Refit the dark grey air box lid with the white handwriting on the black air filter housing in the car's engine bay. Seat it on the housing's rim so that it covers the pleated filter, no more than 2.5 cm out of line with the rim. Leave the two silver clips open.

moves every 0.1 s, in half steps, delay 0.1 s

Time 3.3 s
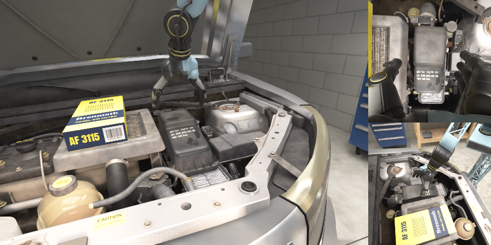C522 R494552431488590542596500528139t500418676i530580678m500580678r470580678e564412343

hold
R500502500
R503514505
R502528512e502520529
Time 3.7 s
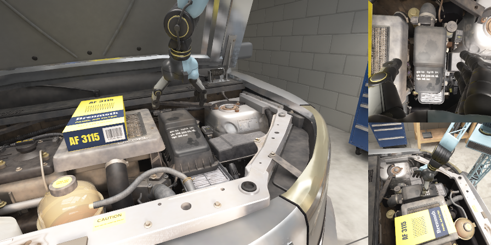C522 R494552431488590543596500528139t500418676i530580678m500580678r470580678e564412343

R502550524e506534547
R500562532
R496568534
R493566532
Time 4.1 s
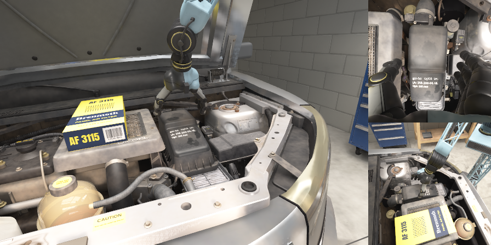C522 R494563437488590542596500528139t500418676i530580678m500580678r470580678e563419350

R495560528
R497552520501498502500
R498536508
R499524503
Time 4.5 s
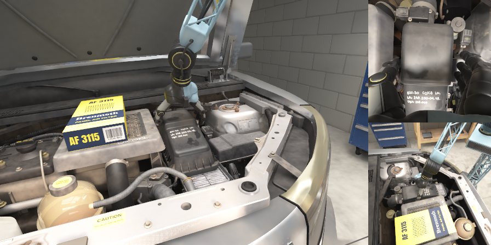C522 R492575442487590542596500529140t500417676i530580678m500580678r470580678e560429357

R500512500
hold
hold
Rt500501500i500498500m500498500r500498500
Ri500495500m500495500r500495500
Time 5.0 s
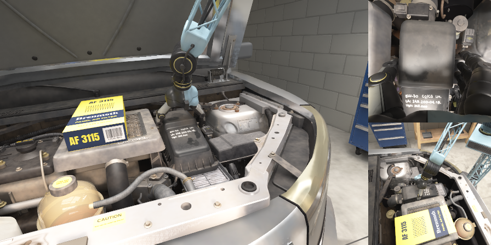C522 R492577442486590542596501529140t500417676i530580678m500580678r470580678e559431357

Ri500491500m500491500r500491500
Ri500490500m500490500r500490500
Rt500502500i500500501m500500501r500500501
Rt500509502i500500501m500500501r500500501
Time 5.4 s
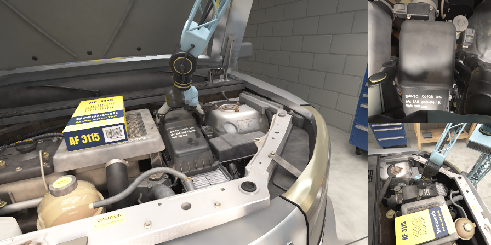C522 R492577442486590542596501529130t500418676i530571678m500571678r470571678e559431357

Rt500518504i500496502m500496502r500496502
Rt500525504i500490502m500490502r500490502
Ri500490501m500490501r500490501
Rt500523502i500488501m500488501r500487501
R505500502m500487501
